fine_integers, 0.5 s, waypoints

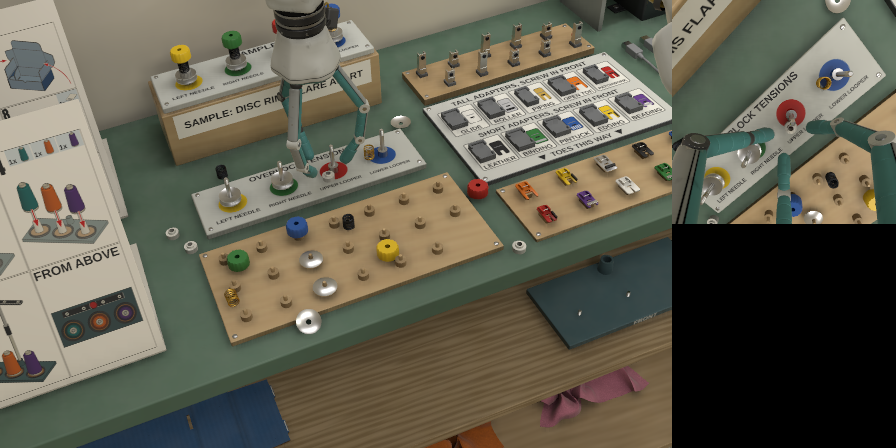R 268 -715 41, 1 1 -100, -43 90 0, 37, tips 0 -20 199, 31 18 200, -17 10 200. Base. Camera 368 112 732, -10 -71 -70, -97 22 -9
26778,-71495,4098,-6926,30503,82,3722,0,-1954,19946,3085,1789,19961,-1717,993,19963,0,0,0

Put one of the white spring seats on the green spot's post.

25600,-71619,3293,-6284,30750,24,1793,0,-1254,19747,1558,912,19763,-817,493,19663,-1,6,0
